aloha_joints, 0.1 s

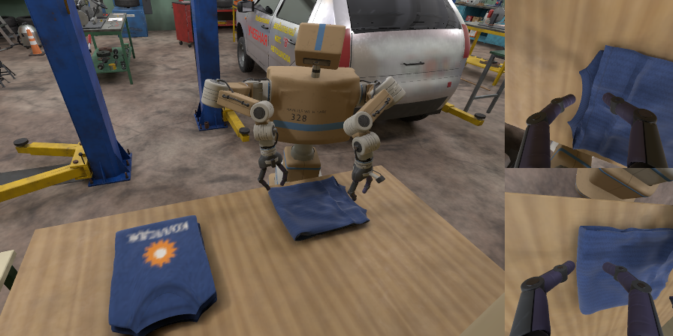R joints 115 34 -107 107 -66 13 58, 422 -184 863, 10 22 -97, -31 93 18, 42, tips 0 -30 146, 0 29 147. L joints 120 -10 -134 63 -70 43 -78, 468 141 863, -4 17 -99, 57 -80 -16, 42, tips 0 30 146, 0 -29 147. Torso joints 385. Base. Camera 1287 -285 1574, -81 1 -59, 0 100 2
[2.093, -0.170, -2.337, 1.095, -1.213, 0.757, -1.366, 0.33, 0.000, 0.030, 0.146, 0.000, -0.029, 0.147, 2.002, 0.587, -1.860, 1.861, -1.160, 0.233, 1.009, 0.33, 0.000, -0.030, 0.146, 0.000, 0.029, 0.147, 0.385, 0.000, 0.000, 0.000]

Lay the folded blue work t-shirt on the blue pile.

[2.094, -0.201, -2.373, 1.067, -1.205, 0.783, -1.413, 0.33, 0.000, 0.030, 0.146, 0.000, -0.029, 0.147, 2.005, 0.609, -1.860, 1.882, -1.164, 0.232, 1.005, 0.33, 0.000, -0.030, 0.146, 0.000, 0.029, 0.147, 0.385, 0.000, 0.000, 0.000]
